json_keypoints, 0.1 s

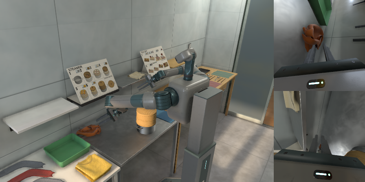R 659 -110 312, 65 45 -61, -63 -13 -77, 15. L 732 327 74, 45 77 -46, 23 39 89, 34. Base. Camera -727 1216 1126, 67 -62 -40, -68 -74 1
{"right": {"points": [581.0, -163.1, 385.0, 670.5, -107.4, 325.1, 648.3, -111.8, 298.1]}, "left": {"points": [678.0, 234.5, 128.6, 738.1, 337.4, 97.8, 725.4, 316.1, 49.7]}, "base": [0.0, 0.0, 0.000]}

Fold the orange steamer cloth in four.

{"right": {"points": [581.0, -163.1, 384.9, 670.5, -107.4, 324.9, 648.3, -111.9, 297.9]}, "left": {"points": [683.2, 238.8, 120.5, 743.4, 341.6, 89.8, 730.7, 320.4, 41.7]}, "base": [0.0, -0.1, 0.000]}
